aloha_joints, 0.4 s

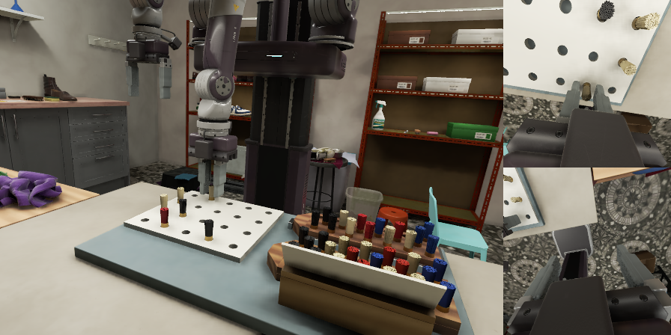R joints 3 23 22 130 0 5 -2, 318 -202 248, 0 0 -100, 0 -100 0, 94. L joints -26 54 46 72 -2 8 29, 381 33 51, 0 0 -100, 1 -100 0, 25. Torso joints 901. Base. Camera 915 362 270, -88 -39 -25, -42 91 6
[-0.456, 0.940, 0.797, 1.252, -0.034, 0.148, 0.500, 0.27, 0.048, 0.403, 0.377, 2.277, -0.007, 0.085, -0.042, 1.00, 0.901, 0.000, 0.000, 0.000]

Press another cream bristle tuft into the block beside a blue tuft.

[-0.454, 0.941, 0.797, 1.251, -0.030, 0.146, 0.494, 0.00, 0.048, 0.404, 0.377, 2.276, -0.005, 0.086, -0.043, 1.00, 0.901, 0.000, 0.000, 0.000]
